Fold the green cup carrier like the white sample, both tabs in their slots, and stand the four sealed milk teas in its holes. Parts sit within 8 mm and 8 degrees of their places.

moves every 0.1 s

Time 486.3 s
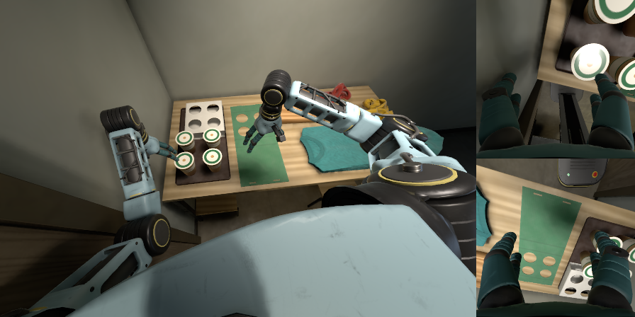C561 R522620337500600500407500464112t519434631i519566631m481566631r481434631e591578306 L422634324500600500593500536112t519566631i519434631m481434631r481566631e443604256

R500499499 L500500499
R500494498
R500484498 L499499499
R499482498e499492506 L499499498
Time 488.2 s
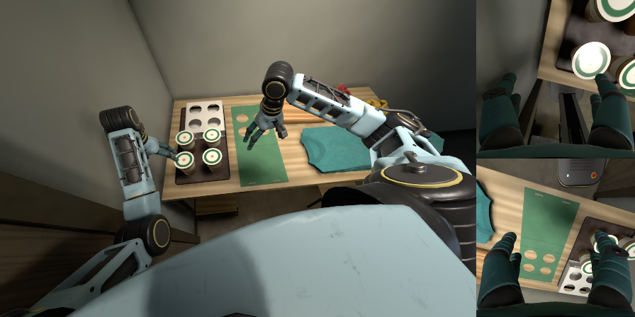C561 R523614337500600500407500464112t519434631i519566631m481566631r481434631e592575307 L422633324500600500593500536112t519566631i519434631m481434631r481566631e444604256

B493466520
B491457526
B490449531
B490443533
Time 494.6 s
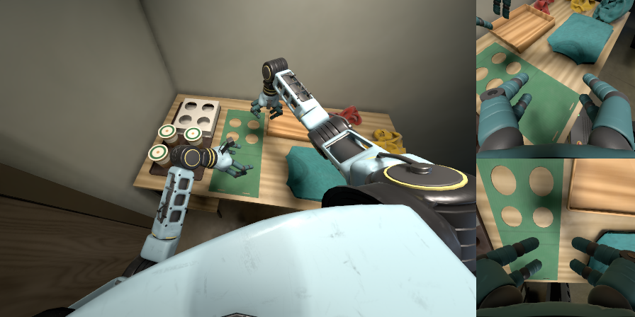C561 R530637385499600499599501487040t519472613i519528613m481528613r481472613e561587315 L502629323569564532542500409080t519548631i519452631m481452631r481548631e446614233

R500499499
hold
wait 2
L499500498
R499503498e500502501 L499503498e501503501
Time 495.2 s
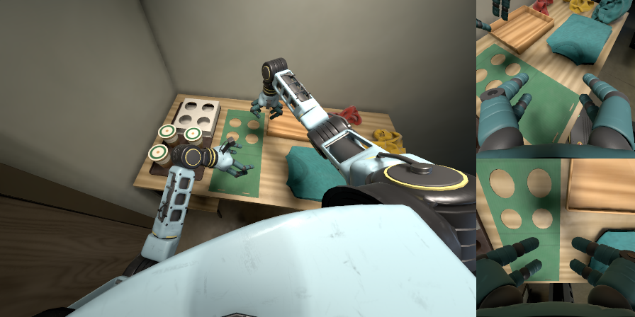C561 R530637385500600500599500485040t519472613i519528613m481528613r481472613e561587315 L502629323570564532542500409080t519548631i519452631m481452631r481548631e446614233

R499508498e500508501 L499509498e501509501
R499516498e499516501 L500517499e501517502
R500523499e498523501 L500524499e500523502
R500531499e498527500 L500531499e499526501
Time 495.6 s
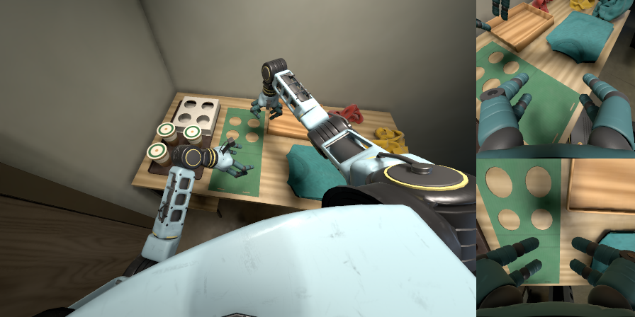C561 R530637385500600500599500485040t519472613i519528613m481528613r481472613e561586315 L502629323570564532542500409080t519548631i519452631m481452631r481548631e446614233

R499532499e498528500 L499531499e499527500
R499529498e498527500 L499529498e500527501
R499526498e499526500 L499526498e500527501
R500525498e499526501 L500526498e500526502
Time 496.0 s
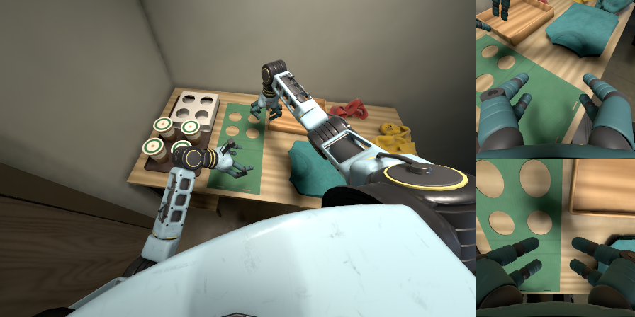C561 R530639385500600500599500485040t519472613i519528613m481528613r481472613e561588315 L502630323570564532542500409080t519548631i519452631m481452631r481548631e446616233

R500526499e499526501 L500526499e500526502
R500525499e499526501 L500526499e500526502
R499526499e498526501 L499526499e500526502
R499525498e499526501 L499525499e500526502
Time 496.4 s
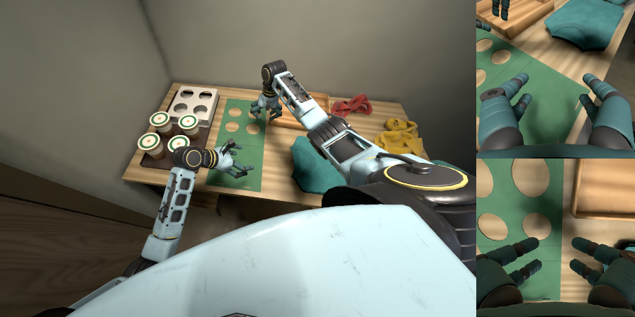C561 R530639385500600500599500485040t519472613i519528613m481528613r481472613e561587315 L502630323570564532542500409080t519548631i519452631m481452631r481548631e446615233

R499526498e499526500 L499526498e500526501
R500525498e499526500 L499526498e500526501
R500525499e499526501 L500525498e500526501
R500521499e499525501 L500522499e501526503
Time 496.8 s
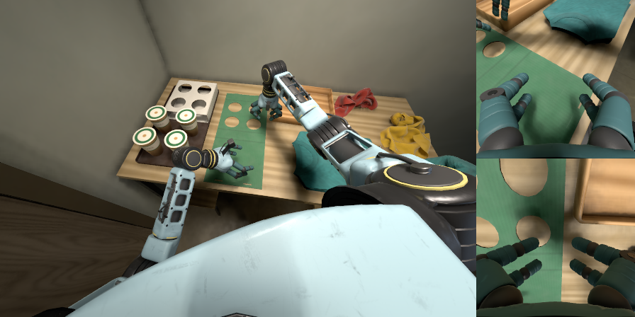C561 R530639385500600500599500485040t519472613i519528613m481528613r481472613e561587315 L502631323570564532542500409080t519548631i519452631m481452631r481548631e446615233

R500515499e500521502 L500516499e501523504
hold
hold
R499500498
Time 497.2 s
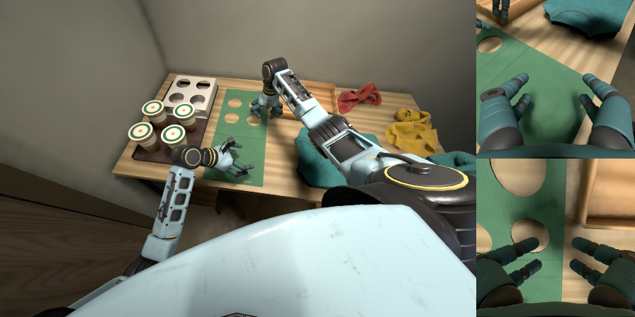C561 R531636385500600500599500485040t519472613i519528613m481528613r481472613e562586315 L502628323570564532542500409080t519548631i519452631m481452631r481548631e446614233

hold
hold
hold
R500501499 L499501499
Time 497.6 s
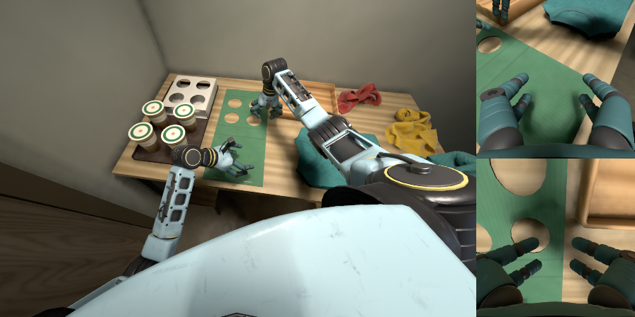C561 R530637385500600500599500485040t519472613i519528613m481528613r481472613e561586315 L502629323570564532542500409080t519548631i519452631m481452631r481548631e446614233

R500508499 L499508499
R499516499 L498516499
R499522500 L498522499
R499523500 L499522499
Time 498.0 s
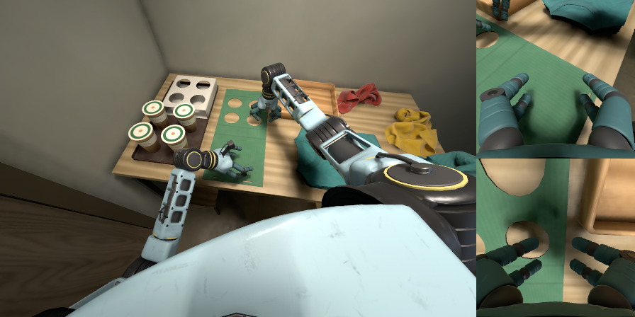C561 R530642385500600500599500485040t519472613i519528613m481528613r481472613e560587315 L502634323570564532542500409080t519548631i519452631m481452631r481548631e446615233

R500521499 L499519499501501501500
R500517498 L499515499
R500510498 L499510499
L499505499500500500500
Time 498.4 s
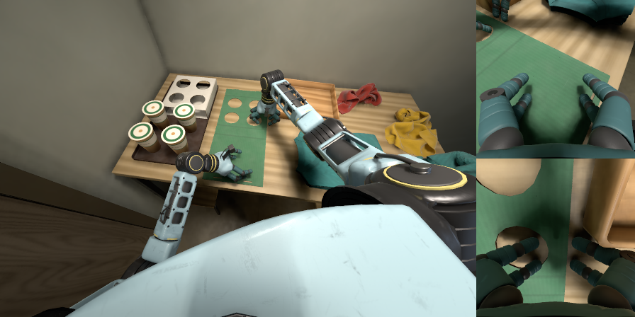C561 R530647386500600500599500485040t519472613i519528612m481528612r481472613e559588314 L502639323570564532541501409080t519548631i519452631m481452631r481548631e445615232

R500502499
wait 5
L500500500
hold
hold
Rt500503498i500497498m500498498r500502498 L500504500
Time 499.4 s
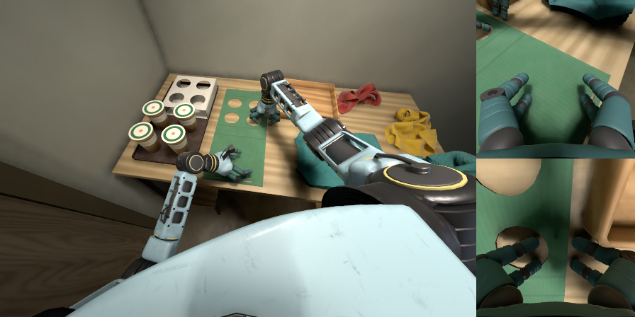C561 R530647386500600500599500485040t519472612i519528612m481528612r481472612e559588315 L502639324570564532541500409080t519548631i519452631m481452631r481548631e445615233

R500503499t500503497m500497497 L500508500
Ri500497497r500503497 L500509500
Rt500503498i500497498m500497498r500503498 Lr500499500
Rt500504499i500496499m500496499r500504499
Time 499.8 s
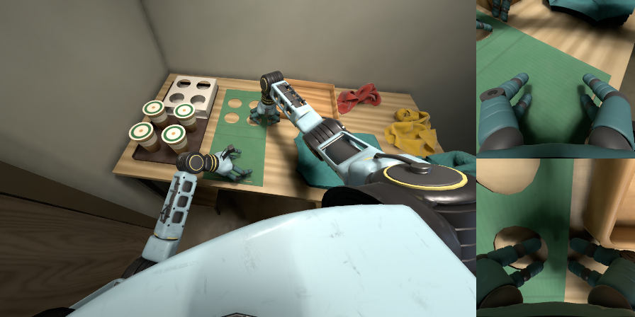C561 R530648386500600500599500485033t519476609i519525609m481525609r481475609e558588315 L502639324570564532541500409080t519548631i519452631m481453631r481549631e445615233

Rt500505500i500496500m500496500r500504500
Rt500505500i500495500m500495500r500505500 Lr500498500
Rt500505500i500495500m500495500r500501500 Lm500498500
Rt500505500i500495500m500495500
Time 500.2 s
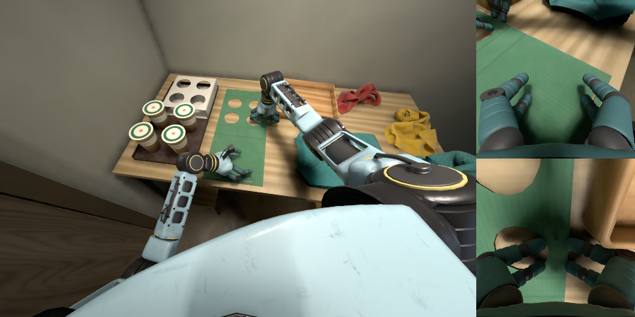C561 R530648386500600500599500485022t519481609i519520609m481520609r481477610e558588315 L502639324570564532542501409080t519548631i519452631m481453631r481549630e445615233

Rt500505500i500500499m500501500r500500499 Lr500497501
Rt500503498i500496498m500496498r500506497
Rt500507494i500489493m500489493r500513492
R500500500501500500500t500511491i500483488m500483488r500518488 L500509499r500497502
R500495500507500499500t500512490i500482487m500482487r500519487 Lm500497501
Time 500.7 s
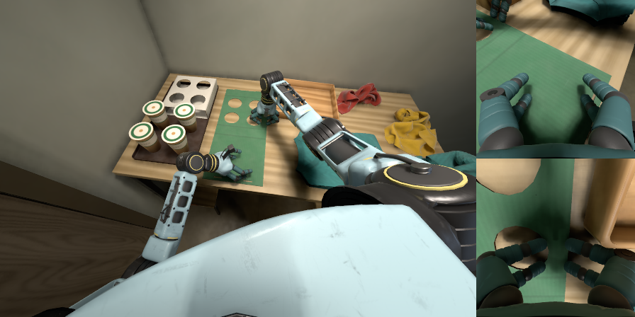C561 R530648386500600500599500485021t519482610i519519609m481519609r481478609e558588315 L502639324570564532541500409080t519548631i519452631m481453631r481549630e445615233

R500489499513499498500 Lr500496502
R500482497521499497500
R500478496527500497500 Lm500497500
R499475493530500496500
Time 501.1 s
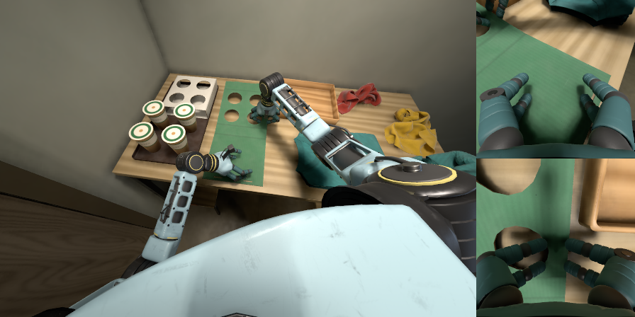C561 R530643386504598520599500485021t519482609i519519609m481519609r481478609e567593309 L502639324570564532541500409080t519548631i519452631m481452631r481549631e445615233

R499474491531499496500 Lr500496501
R498474488531499496500 Lm500497500
R498474486531499496500e532505475
R497476484531499496500
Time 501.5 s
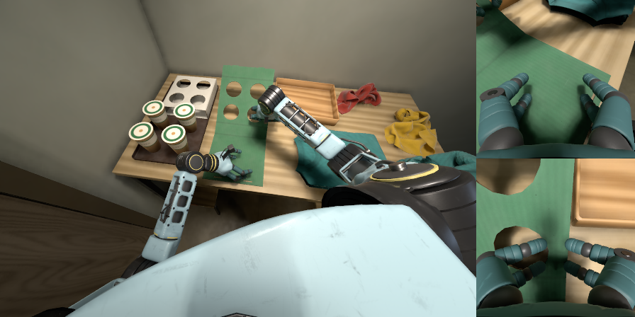C561 R530636384508586550599500485021t519482609i519519609m481519609r481478609e578597299 L502639324570564531541500409080t519548631i519452631m481452631r481549631e445615233

R497478482531499496500e521507472 Lm500496500
R496480480531499496500e512515465
R496481478531499496500e505521459 Lr500495501
R496483477531499495500e499524454
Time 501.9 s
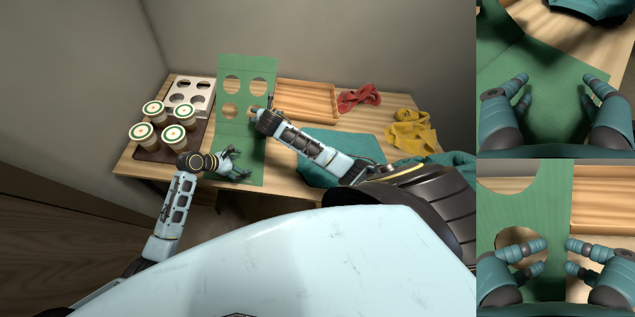C561 R529627378512558581599500485021t519482609i519519609m481519609r481478609e584601289 L501639324570564531541500409080t519548631i519452631m481452631r481549631e445615233

R496485476531499495500e495524450
R496487475531500495500e491522448
R496489474530500496500e488519447
R495491477527499496500e477519442
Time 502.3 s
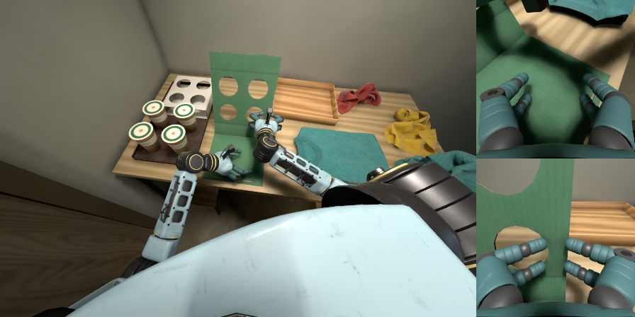C561 R528622370514525596599500485021t519482609i519519609m481519609r481478609e581609272 L502639324570564531541500409080t519548631i519452631m481452631r481548631e445615234

R496493482521499497500e456521429
R499498493508500498500e453517442
R502502503495500500500e464510469 Lm500497500
R504505514483500502500e480505500 Lm500498500
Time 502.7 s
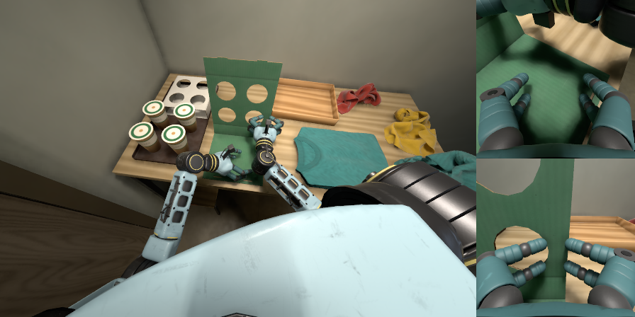C560 R527620367514511598599500486021t519482609i519519609m481519609r481478609e568615254 L502639324570564532541500409080t519548631i519452631m481451631r481547631e445615234

R505506521475500503500e488504521
R504508524471500504500e490503534
R503511524469499504500 Lm500499500r500497500
R502513523469499504500
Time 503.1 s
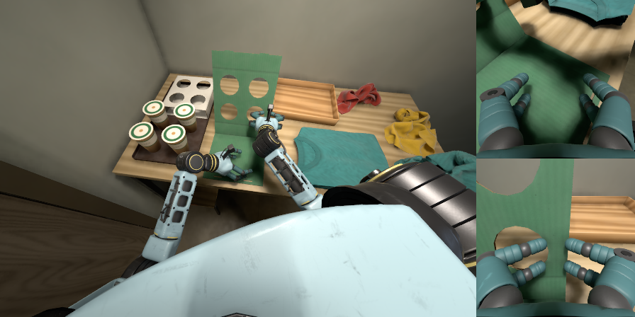C560 R529623374514541590599500485021t519482609i519519609m481519609r481478609e564616263 L502639324570564531541500409080t519548631i519452631m481451631r481547631e445615234

R502514522470499504500t500510492i500487491m500486491r500514491 Lr500497500
R501513518473499503500t500503498i500495498m500495498r500505498
R500511514479499503500t500499500i500501500m500501500r500499500
R499507508487499502500t500496500i500503500m500504500r500497500 Lm500499500r500497501
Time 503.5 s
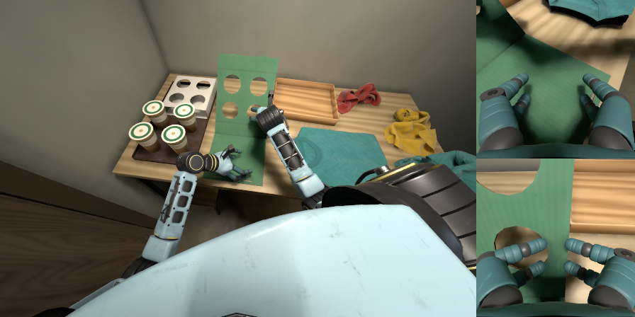C561 R530628380511568573599500485021t519482609i519519609m481519609r481478609e558615276 L502639324570564532541500409080t519548631i519452631m481451631r481548630e445615233

R499503503494499501500t500494500i500505500m500505500r500496501 Lm500499500
R499499499t500488505i500511505m500511505r500489507 Lm500500499
R500497498t500491505i500509505m500508505r500493505 Lm500500499
Rm500506504r500496503 Lm500500501
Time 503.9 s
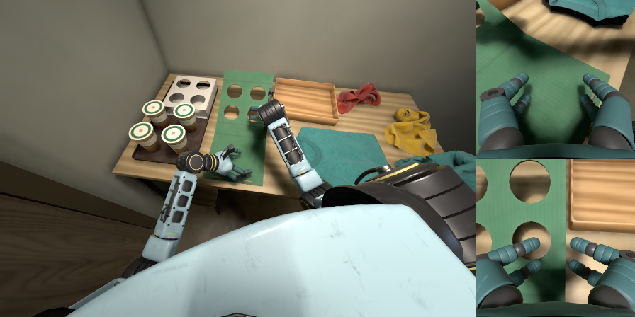C561 R529629380510572569599500486040t519471613i519528612m481528613r481470614e558614278 L502639324570564531541500409080t519548631i519452631m481451630r481548630e445615234

Lm500500501r500497502
Lm500501501
R499500500
hold
hold
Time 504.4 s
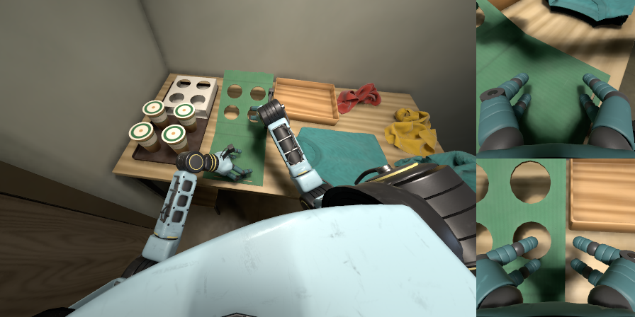C561 R529629380510572569599500486044t519470614i519530614m481530614r481470614e558614278 L502639324570564531541500409080t519548631i519452631m481451631r481548631e445615234

Lm500501501r500497501
hold
R500500501
R500501502
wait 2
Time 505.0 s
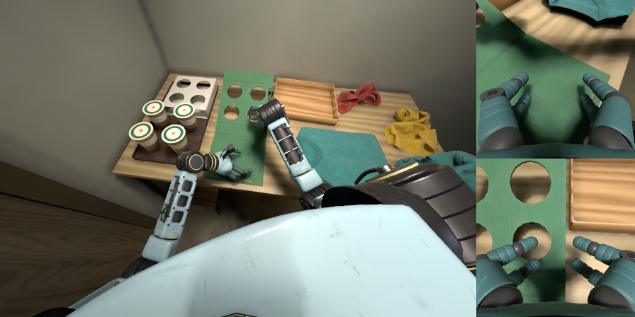C561 R529629380510572569599500486044t519470614i519530614m481530614r481470614e558614279 L502639324570564532541500409080t519548631i519452631m481451631r481548631e445615234

R500500500
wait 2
R504496509499498506500e506497507 Lm500502501
R507492519498496513500 Lm500502500r500497500
R512486532496494522500
R515482539495492527500
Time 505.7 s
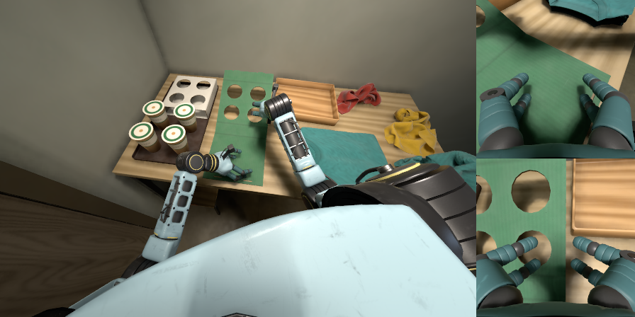C561 R531627385499574568599512489044t519470614i519530614m481530614r481470614e559613282 L502639324570564532541500409080t519548631i519452631m481451631r481548631e445615234

R517479544495491531500
R518478545496490532500
R518478546496491533500 Lr500497501
R517481546496491532500
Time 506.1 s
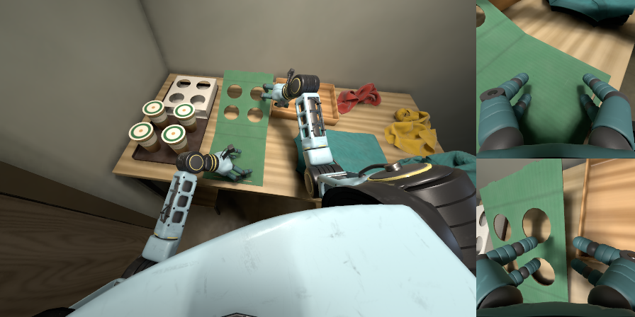C561 R536620400466571561589545497044t519470614i519530614m481530614r481470614e561607295 L501639324570564532541500409080t519548631i519452631m481452631r481548631e445615233

R512495543497493527500
R505510538498495520500
R492518528499497512500 Lm500502501
R479517518
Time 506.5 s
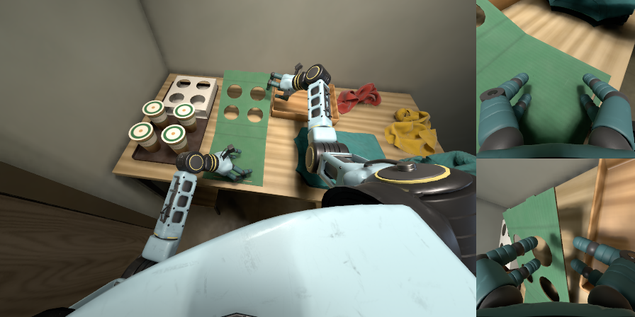C561 R538621413443561556574567502044t519470614i519530614m481530614r481470614e560597307 L501639324570564532541500409080t519548631i519452631m481452631r481549631e445615233

R470510510
R469505506 Lm500502501r500496502
R478502503
R488501501
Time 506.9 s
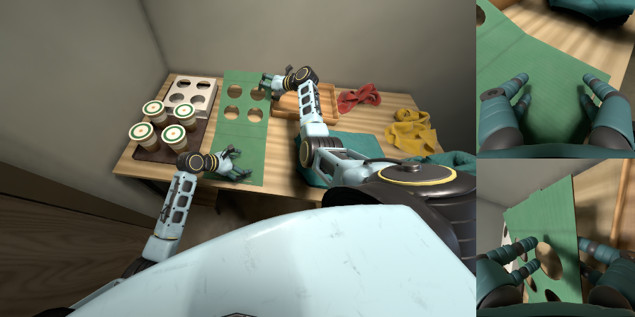C561 R529623416442560555573568502044t519470614i519530614m481530614r481470614e556595310 L502639324570564532541500409080t519548631i519452631m481452631r481548631e445615233

hold
R499500500
Lr500496501
hold
R499495497503499501500t500502499i500497499m500497499r500503499
